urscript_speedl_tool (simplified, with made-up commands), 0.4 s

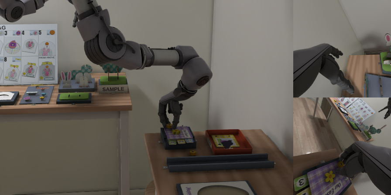R 80 558 1435, 2 100 0, -68 1 73, 20, tips 15 30 125, 22 65 126, 5 64 126, -11 40 66, -27 38 59. L -286 327 2130, 0 100 0, -73 0 -68, 96, tips 15 12 123, 26 -105 124, 5 -106 125, -16 -106 122, -40 -102 103. Base. Camera 609, 0 31 95, 100 0 0

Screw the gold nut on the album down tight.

right: speedl(in_tool([-0.002, 0.000, -0.002, -0.01, -0.01, -0.77]), a=5)
right: rq_move(255)
right: set_thumb([0.002, 0.025, -0.007])
right: set_index([0.001, -0.009, -0.005])
right: set_middle([0.000, -0.007, -0.006])
right: set_ring([0.000, 0.000, -0.006])
right: set_little([0.001, 0.000, -0.005])
left: speedl(in_tool([0.000, 0.000, 0.000, 0.00, 0.00, 0.00]), a=5)
left: rq_move(0)
left: set_thumb([0.000, 0.000, 0.000])
left: set_index([0.000, 0.000, 0.000])
left: set_middle([0.000, 0.000, 0.000])
left: set_ring([0.000, 0.000, 0.000])
left: set_little([0.000, 0.000, 0.000])
set_base([0.000, 0.000, 0.000])
